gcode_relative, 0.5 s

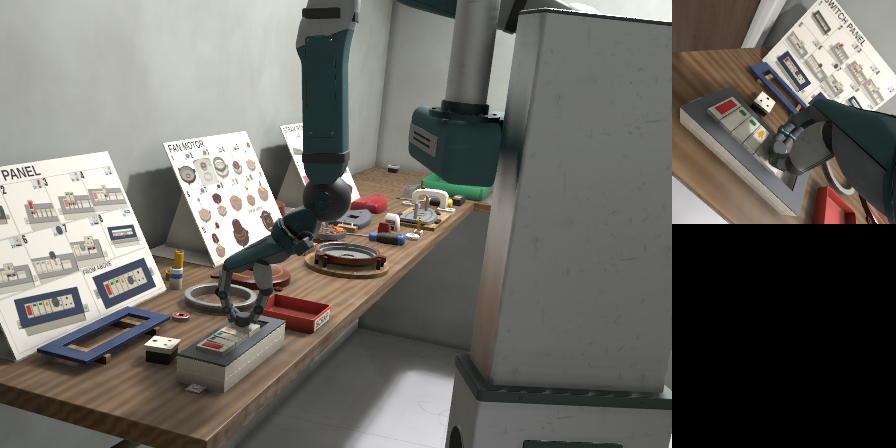R 175 428 75, -2 2 -100, 32 95 1, 16, tips 14 30 124, 24 61 125, 6 61 124. Base. Camera -1019 438 504, 97 -12 -22, -10 -99 10

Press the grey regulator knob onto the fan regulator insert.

G91 G1 X0.8 Y-0.4 Z-6.2 A0.0 B0.0 C0.0 S0.9
M100 (thumb) 1.6 8.4 -5.2
M100 (index) -1.2 -2.6 -1.3
M100 (middle) -0.7 -4.6 -2.6
